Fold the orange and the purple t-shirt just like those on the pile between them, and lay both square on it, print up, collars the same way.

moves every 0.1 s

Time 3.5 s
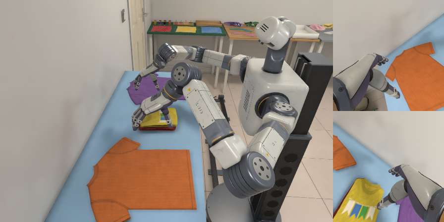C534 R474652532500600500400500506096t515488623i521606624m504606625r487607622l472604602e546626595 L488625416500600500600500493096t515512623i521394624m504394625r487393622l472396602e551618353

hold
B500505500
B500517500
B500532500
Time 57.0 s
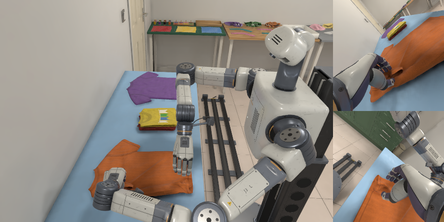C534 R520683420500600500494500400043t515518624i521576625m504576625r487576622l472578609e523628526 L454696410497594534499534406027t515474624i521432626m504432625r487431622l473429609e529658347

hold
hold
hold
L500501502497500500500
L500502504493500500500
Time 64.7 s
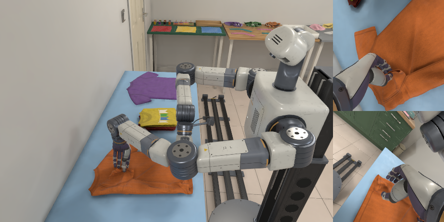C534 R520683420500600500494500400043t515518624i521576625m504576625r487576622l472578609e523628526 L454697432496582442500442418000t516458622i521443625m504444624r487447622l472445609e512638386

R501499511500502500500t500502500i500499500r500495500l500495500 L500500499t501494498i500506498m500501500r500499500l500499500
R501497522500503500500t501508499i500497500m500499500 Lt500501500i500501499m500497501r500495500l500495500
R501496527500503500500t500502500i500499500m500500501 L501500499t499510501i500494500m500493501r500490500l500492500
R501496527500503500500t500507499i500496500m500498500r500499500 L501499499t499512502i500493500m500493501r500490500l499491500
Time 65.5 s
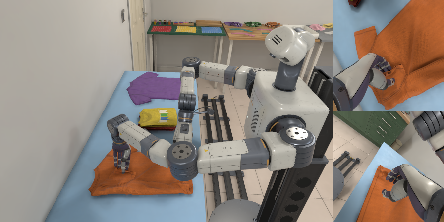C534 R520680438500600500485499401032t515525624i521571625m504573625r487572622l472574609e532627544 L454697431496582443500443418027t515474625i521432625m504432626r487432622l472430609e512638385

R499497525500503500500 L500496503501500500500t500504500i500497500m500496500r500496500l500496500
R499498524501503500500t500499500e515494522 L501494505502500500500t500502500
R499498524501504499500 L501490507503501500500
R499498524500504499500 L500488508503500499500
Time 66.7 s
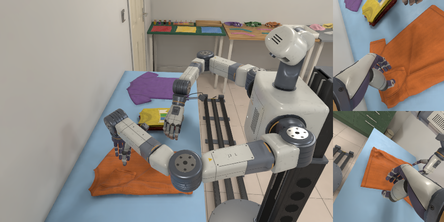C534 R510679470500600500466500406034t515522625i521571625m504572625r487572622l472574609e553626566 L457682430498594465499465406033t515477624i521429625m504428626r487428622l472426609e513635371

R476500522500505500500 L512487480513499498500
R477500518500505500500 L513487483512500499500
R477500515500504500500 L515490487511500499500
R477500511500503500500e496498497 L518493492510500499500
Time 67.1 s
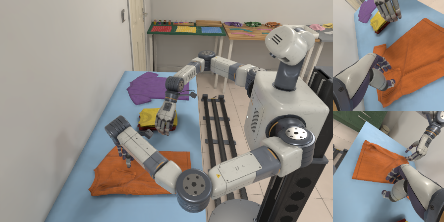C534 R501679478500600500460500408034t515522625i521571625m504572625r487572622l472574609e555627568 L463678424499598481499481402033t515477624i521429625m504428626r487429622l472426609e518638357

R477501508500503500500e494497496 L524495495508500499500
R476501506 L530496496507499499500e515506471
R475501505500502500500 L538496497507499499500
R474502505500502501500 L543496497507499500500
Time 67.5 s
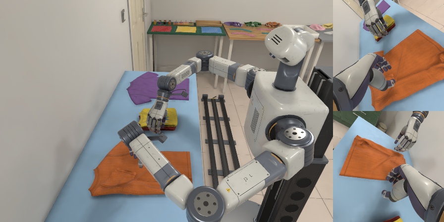C534 R492679480500600499458500409034t515522625i521571625m504572625r487572622l472574609e552626566 L474676423500600490499490400033t515477624i521429625m504428626r487429622l472426609e524641344

R474504505500503501500 L545498498507500500500
R473503505 L545498498506500499500
R473504505499502500500 L541498499504499499500
R473504504499502500500 L537499500503499499500
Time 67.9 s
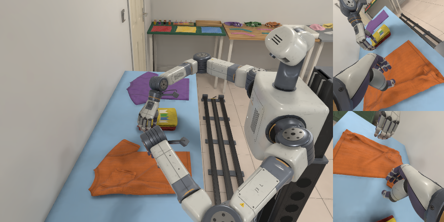C534 R480681482500600498454499411034t515522625i521571625m504572625r487572622l472574609e548628562 L494675423500600499501499400033t515477624i521429625m504428626r487429622l472426609e533645333

R474505504499502501500 L532500503
R476504503 L527501506
R477505503499501501500 L524503512e500498500
R479505503 L523505518499500500500
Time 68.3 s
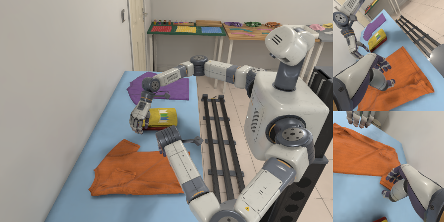C534 R470683484499600497453497412034t515522625i521571625m504572625r487572622l472574609e544630558 L506676426500600500501500400033t515477624i521429625m504428626r487429622l472426609e536645329

R482505502500501501500 L522506523
R484505502500501501500 L522508526499499500500
R485505501 L520509528
R486505501499501500500 L518509529499500500500
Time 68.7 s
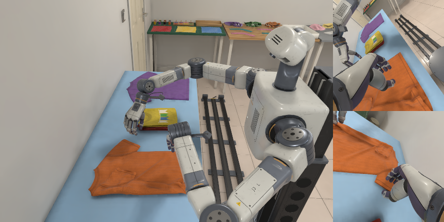C534 R463685484498600497452497412034t515522625i521571625m504572625r487572622l472574609e540632555 L514679437500600498502498400033t515477624i521429625m504428626r487429622l472426609e532647335

R487505500 L515509528499500500500
R488506500499501501500e494501493 L512509527499500500500
R488506500 L509509524499500500500
R489506500 L507509521
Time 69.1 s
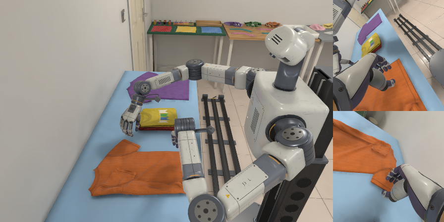C534 R458687484498600496451495413034t515522625i521571625m504572625r487572622l472574609e538633551 L519683447500600496501496400033t515477624i521429625m504428626r487429622l472426609e527650344

R489506499 L505509520
R490507498 L505510520500500500500
R491507498499501501500 L504510519499500500500
R492508498 L504511519
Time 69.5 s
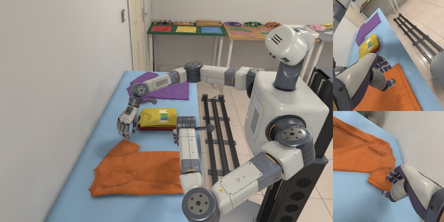C534 R454690484497600495450494413034t515522625i521571625m504572625r487572622l472574609e536635548 L521687455500600495501495400033t515477624i521429625m504428626r487429622l472426609e524653352

R492508498 L503511518
R493508497 L503512518
R495508497499500500500 L502512517500500500500
R497507496 L502511515
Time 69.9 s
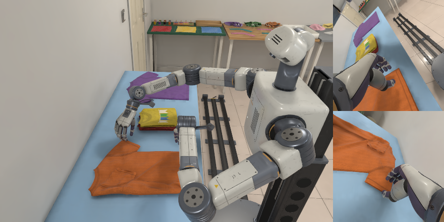C534 R451693482497600494450493413034t515522625i521571625m504572625r487572622l472574609e534637545 L522692463500600495501495400033t515477624i521429625m504428626r487428622l472426609e522656359

R498505498 L501507510
L501503504
hold
hold
R500502500 L500503500
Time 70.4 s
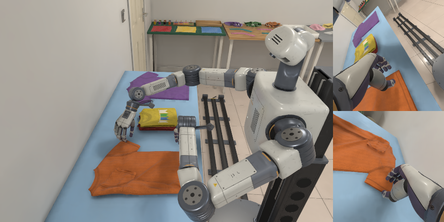C534 R451694482497600494450493413034t515522625i521571625m504572625r487572622l472574609e534638544 L522693464500600495501495400033t515477624i521429625m504428626r487429622l472426609e522657362

R500505500 L500506500
R500507500500500501500 L500508500
R500508499 L499509499
R500510500499500500500 L500511499
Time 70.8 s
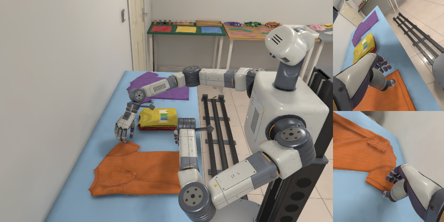C534 R451697482496600494450493413034t515522625i521571625m504572625r487572622l472574609e534640544 L522696464500600495501495400033t515477624i521429625m504428626r487429622l472426609e523659361

R500510500499500500500 L500511500
R500510500 L500510500
R500509499 L500509500
R500508499 L500509500
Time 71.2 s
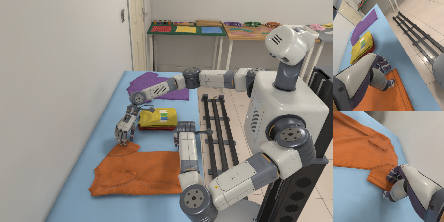C534 R451701482496600493450492414034t515522625i521571625m504572625r487572622l472574609e534642543 L522700464500600495501495400033t515477624i521429625m504428626r487429622l472426609e524661361

R500506499 L500507500501500500500
R500504500 L500504500
R500504501499500500500 Li500499500
L500503500
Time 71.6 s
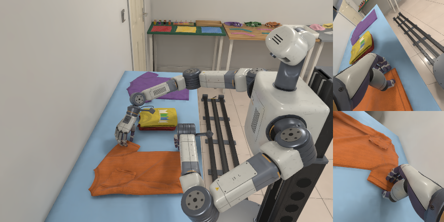C534 R451702481496600493450492414034t515522624i521571625m504572625r487572622l472574609e534643543 L522702464500600496501496400033t515477624i521430625m504429625r487429622l472426609e525662361

R500504501500500500500
R500504500
Li500498501
R500504499501500499500t500503500i500499500r500498500l500498500 L500502499t500497500i500500501m500501500r500506500l500506500
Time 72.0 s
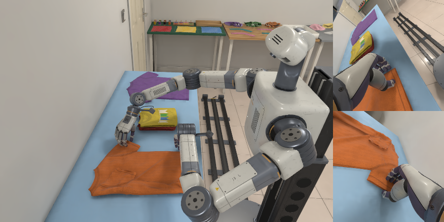C534 R451702481496600493450492414034t515522624i521571625m504572625r487572622l472574609e534643543 L522702464500600496501496400033t515478624i521430625m504429625r487429622l472426609e525662361

R499504498503500498500t501508499i500497500m500498500 L500502498t501492499i500502500m500502500
R498503498503500498500t501512497i500495499m500497499r500497500l500497500 L500503497500500500500t501488498i500505499m500504499
R498503497t501515497i500493499m500496499r500495500l500495500e496495496 L500503496t501486497i500508498m500504499r500503500l500503500
R498502497t501511497m500496499r500495500e498496498 L500502496t500492498i500506499m500503499
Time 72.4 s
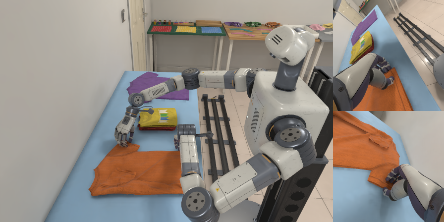C534 R450702481498600496450495413020t516533622i521566625m504569624r487568622l472570609e532641541 L522702464500600497501497400019t516467623i521433625m504432625r487435622l472432609e525662359

R499501498i500495499m500497500r500496500l501496500e498499498 L500502497t500493498i500506499m500504499r500503500l500503500
R499501499t500504499i500496499m500497500r500497500l501497500 L500501497
R499501499t500503500r500497500l500497500 L499501497t501496499i500504499m500503500r500502500l500502500
R499500498i500497500m500498500 L499501497t501497499m500502500r500502500l500502500
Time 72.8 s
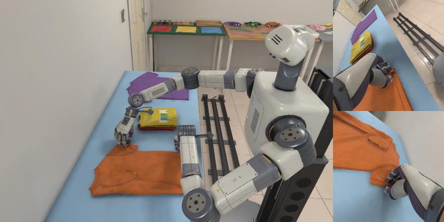C534 R450702480498600496450495413008t516540621i521561624m504565624r487563622l473565609e532641541 L522702462500600497501497400008t516460621i521438624m504436624r487438622l472435609e526662358

R499500498t500502500i500497500m500498500r500498500l500498500 L500501498t500497500i500503500m500502500r500502500l500502500
R498500498t500502500m500498500r500498500l500498500 L500500498
Rt500503499i500497499m500498500r500497500l500497500 L500500498i500503500m500502500r500502500l500502500
R499501498m500498500 L500501498t500497499i500504499m500502500r500502500l500502500
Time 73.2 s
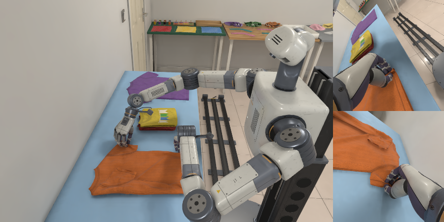C534 R449702479498600496450495413004t516542621i521558624m504562624r487560622l472562609e531641540 L522702462500600497502497400004t516459621i521440624m504438624r487440622l472438609e526662358

R499501498t500503499r500498500l500498500 L500501498t500496499i500504499m500503500r500502500l500502500
R499500498i500498500 L500501498i500504499r500502500l500502500
L500501498
R499500499 L500501498t501496499i500504499m500502500r500502500l501502500
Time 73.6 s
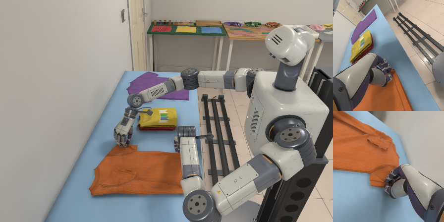C534 R449702479498600496450495413002t516542621i521558624m504560624r487558622l472560609e531641539 L522702461500600497502497400001t516457621i521441624m504441624r487442622l472440609e526662357

Rt500503499i500497499m500499500r500499500l500499500
hold
Li500505499r500501500l500501500
Rt500504499m500499500r500499500 Lt500495498m500502499
Lr500501500
Rl500499500 Ll500501500
Ri500496499m500499500 L500501500
R500497499501499500500t500504499 L500499499
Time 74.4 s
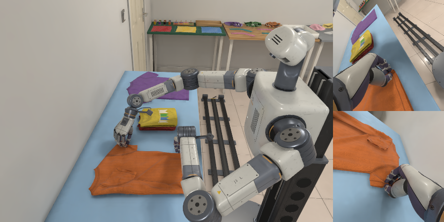C534 R449702478498600496450495413001t516543621i521558624m504559624r487557622l472559609e531641539 L522702461500600497502497400000t516457621i521442624m504442624r487444622l473443609e526662357

R500493498502499499500r500499500 L500498499
R500490497502499499500m500499500 L500496499
R500490497502499499500l501499500 L500495499r500501500
R500491498t500505499m500498500 L500495500
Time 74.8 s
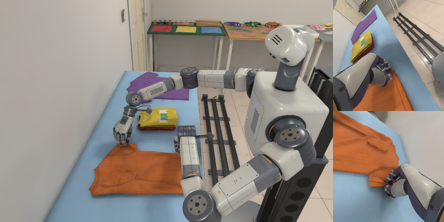C534 R449699478499600498451498413000t516543621i521558624m504559624r487556622l472559609e530639538 L522701460500600496502496400000t516457621i521442624m504442624r487444622l473443609e526661356

R499490498501499499500i499495499 L500496500
R500490497501498499500r500499500l500499500 L500496499e498494499
R500491497502498499500t500505498i499494498m500498499r500498500 L500496499
R500494498t500506498i500493498m500497499l500498500 L500497499
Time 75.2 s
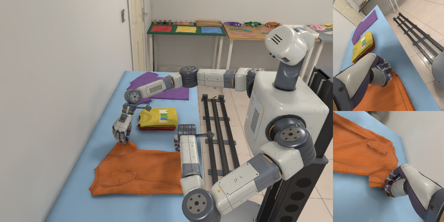C534 R449695477500600500453500411000t516543622i521558625m504558624r487555622l473557609e529637537 L522699460500600496502496400000t515457621i521442624m504442624r487445622l473443609e525659356

L500499500
hold
Rt500507497r500499500
hold
hold
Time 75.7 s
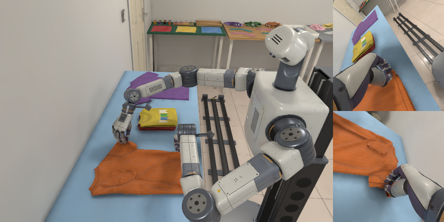C534 R449694476500600501454501411000t516543622i521557625m504558624r487553622l473556609e529636537 L522699460500600496502496400000t515457621i521442624m504442624r487445622l473443609e525659356

R500492494502499500500 L500497498501500500500
R501484488503497500500 L500494495502500500500
R501479484504495500500 L500492493503500500500
R502481484505495500500 L501492493503500500500
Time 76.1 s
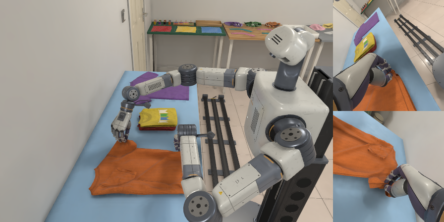C534 R449688472500600505458505409000t516543622i521557625m504558624r487553622l473556609e527633534 L522696458500600500502500400000t515457621i521442624m504442624r487445622l473443609e526659353

R501484483506495500500 L501493493503500500500
R501486482506495501500 L500494493504500500500
R502487480505495501500e492485484 L500495492504500500500
R502488479505495501500 L500495492504500500500
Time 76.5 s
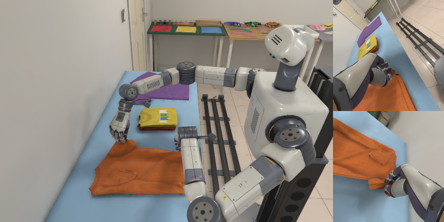C534 R450682464499599513464512407000t516543622i521557625m504557624r487553622l473556609e524628528 L523694455500600505502505400000t515457621i521442624m504442624r487445622l473443609e528659349

R502490479506494502500 L500496491504500500500
R501491478506494502500 L500496491505500500500
R501492477506494503500 L500497491505500500500
R502493477506494503500 L500497491505500500500
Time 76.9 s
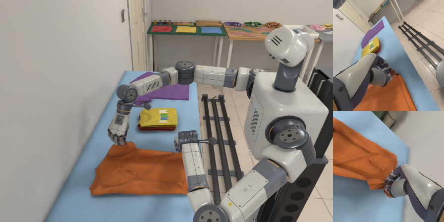C534 R450679456494597521472519406000t516543622i521557625m504557624r487553622l473556609e521624520 L522692452500599512501512401000t515457621i521442624m504442624r487445622l473443609e532659343

R502495477506494503500 L501498491505500500500
R502496477506494503500 L501499490506500500500
R502500477507494504500 L500500490505500500500
R502503477507494504500 L500501490505500500500
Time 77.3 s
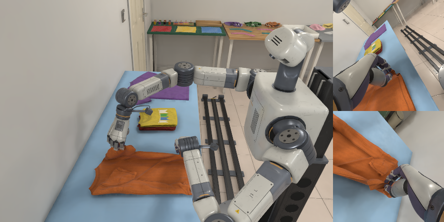C534 R451678447487595530479526406000t516543622i521557625m504557624r487553622l473556609e519621511 L523692448500598519502519402000t515457621i521442624m504442624r487445622l473443609e537659336

R502506477507493504500 L500501491505500500500
R502507477507492505500e498496477 L500503490505500500500
R502510478508492505500 L500503490505500500500
R502511479507493505500 L500504490505500500500
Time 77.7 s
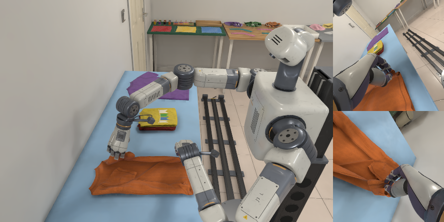C534 R451681438477590538487535407000t516543622i521557625m504557624r487553622l473556609e518620501 L523693444500597526502526404000t515457621i521442624m504442624r487445622l473443609e542659331

R502512479507493504500 L500504491505500500500
R502512481507494504500e500511478 L500504492505500500500
R502513482507494504500 L500505492506500500500
R502515483506495504500 L500506491505500500500
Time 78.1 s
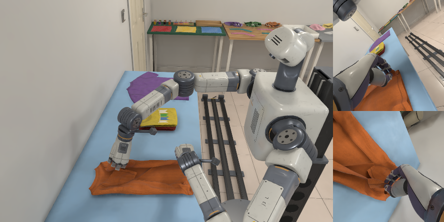C534 R451686430469584544493544410000t516543622i521557625m504557624r487553622l473556609e519624492 L523695441500594534501534406000t515457621i521442624m504442624r487445622l473443609e547660326

R501516483506495504500 L500506491505500500500
R502518484506495503500e503520477 L501507492505500500500
R501520485506495503500e505525478 L501508493506500500500
R501520487506496502500 L500508493505500500500
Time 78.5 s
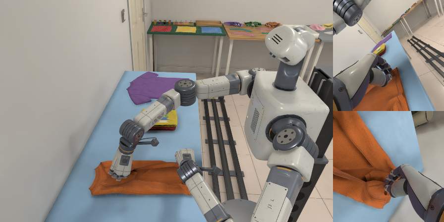C534 R452693424462579548497551414000t516543622i521557625m504557624r487553622l473556609e520631483 L523697438500591541501541409000t515457621i521442624m504442624r487445622l473443609e553660322

R501513492 L500505495503500500500
L500501498
R500500500500500501500
hold
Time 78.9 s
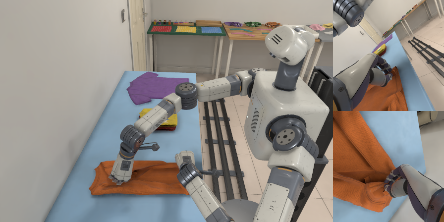C534 R452695422461577550497553415000t516543622i521557625m504557624r487553622l473556609e521633479 L523698438499591542501542409000t515457621i521442624m504442624r487445622l473443609e555660321

hold
hold
R499501499501499500500 L500501499501500500500
R499502498502499500500 L501501498502500500500
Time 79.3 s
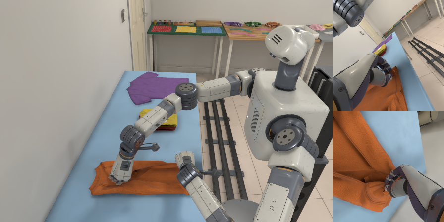C534 R452696422460577550498554416000t516543622i521557625m504557624r487553622l473556609e521633479 L523698437500590543501543410000t515457621i521442624m504442624r487445622l473443609e555660321

R499502496503499499500 L502502497502500500500
R499502496503498500500 L502501496502500500500
R499502496503498500500 L501501497503500500500
R499503498503499500500 L501501497503500500500
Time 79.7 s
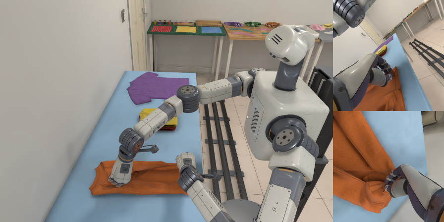C534 R451696421460575553500557418000t516543622i521557625m504557624r487553622l473556609e522633474 L523699436499589546501546411000t515457621i521442624m504442624r487445622l473443609e558661320

R499502497503499500500 L501502497503500500500
R499502497503498500500 L502502497
R499502497 L502502497502500500500
R499501498501499500500 L502501497502500500500
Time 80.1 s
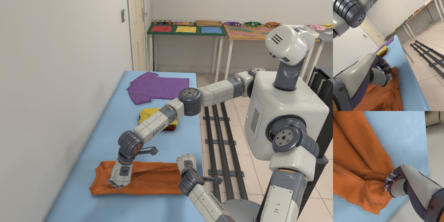C534 R451697420459573554501560420000t516543622i521557625m504557624r487553622l473556609e524634468 L524699435499587549501549413000t515457621i521442624m504442624r487445622l473443609e560662319

R499500499501500500500 L501501498
R500500500
hold
hold
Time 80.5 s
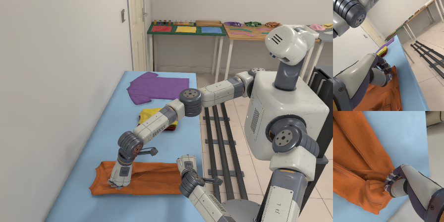C534 R451697420459573555501561420000t516543622i521557625m504557624r487553622l473556609e525634467 L524699435500587550501550413000t515457621i521442624m504442624r487445622l473443609e561662319

hold
hold
R500500500497500500500t500505498i499495498r500501500l500501500 L500499500497500500500t501497499m500501500r500499500l500499500
R501500500494501500500t499497500i500500499m500502500r500506500l499505500 L500499499493500500500t500504502i500499500m500498501r500495500l500495500
R501499501492502499500t499489502i500505500m500506501r500508500l499509500 L500498499491500500500t500512503i500495501m500494501r500492499l500493500e487488500
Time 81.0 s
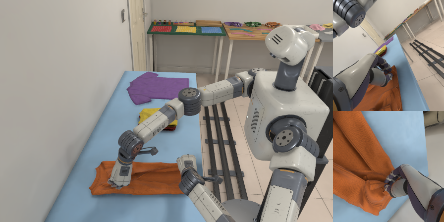C534 R451697419459575552501557418000t516542622i521557624m504557624r487555622l472557609e524634470 L524699434500589546501546411001t515458622i521442624m504442624r487444622l473441609e559660319

R501499500491502499500t499487502i500508501m500507501r500510500l501507500 L500498499491500500500t500515503i500492501m500492501r500490500l500493500
R501499499490503499500t500488502i500508501m500506501r500508500l500508500 L500497497491500500500r500493500l500493500
R502499499490504498500t500492501i500506501m500505500r500507500l500507500 L500497496491500500500t500507500i500495500m500496500r500495500l500494500
R501499499489504498500 L500497496490500500500m500497500r500497500
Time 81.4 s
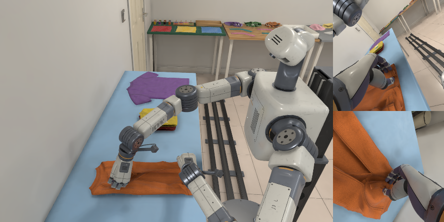C534 R451697419462582543498546411023t515528624i521566625m504565625r487566621l472568609e521635478 L525699433500594534502534406023t515472624i521434625m504434625r487434622l473432609e555656319

R500499498487504498500t500496500i500503500m500504500r500504500l500504500 L499497495489500500500t500504500i500497500m500497500r500496500l500496500
R500498496485504499500 L500497494488499500500
R500497493483505499500t500497500i500503500m500504500r500503500l500503500e497505522 L501496492488498499500t500504500i500497500m500497500r500497500l500496500
R499495492482507499500i500503500 L500496490488498499500r500498500
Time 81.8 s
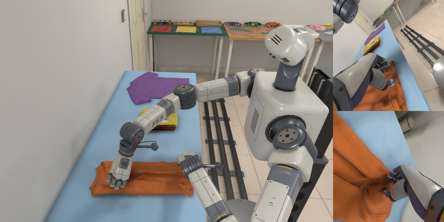C534 R452697417466589530494530405029t515525624i521569625m504569625r487570622l472571609e520638487 L524698430499598520502520402029t515475624i521431625m504431625r487430622l473429609e551654320

R499493491483508498500t500497500i500504500m500503500r500503500l500504500 L499495489488497500500t500503500i500496500m500496500r500497500l500497500
R500493493486508498500t500497500 L500494491490497500500l500498500
R500492496489507498500t500496500i500503500m500503500r500503500l500503500 L500493493493496499500t500503500i500497500m500497500r500497500l500497500
R501491499492508497500 L499492495496496499500i500498500m500498500
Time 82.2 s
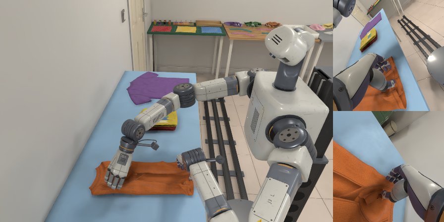C534 R452694413471595512483507402037t515521624i521573625m504573625r487573622l472576609e520640493 L524695425500600504508504400037t515479624i521427625m504427625r487427622l472425609e548651321

R503489501494509496500t500496500i500503500m500503500r500504500l500503500 L499491496498495500500t500504500i500497500m500497500r500497500l500496500
R505487504495510496500 L498489496498495500500
R506485506496510496500i500502500m500502500l500502500 L498487496498494500500i500498500m500498500r500498500
R508484509496511495500 L497485497499493500500
